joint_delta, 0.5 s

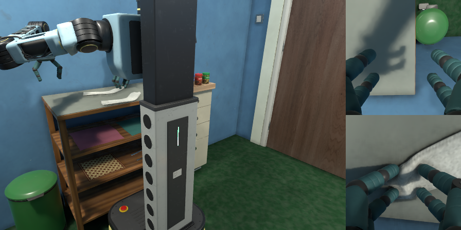R joints 75 21 -84 63 78 -84 -58, 575 -127 815, 0 1 -100, -17 99 1, 23, tips 19 -13 132, 19 26 131, -19 26 131, -19 -14 131. L joints 60 61 -49 104 81 -106 -57, 462 308 940, -1 -3 -100, 7 100 -3, 69, tips 19 43 131, 19 -42 131, -19 -42 131, -19 42 131. Torso joints 649. Base. Camera -754 505 1147, 73 -59 -35, -62 -78 1

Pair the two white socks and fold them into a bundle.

R498501498502498501503492t500510500i500500500m500500501r500502501 L501499500499500499500501t500500500i500500500m500500500r500500500 B500500500
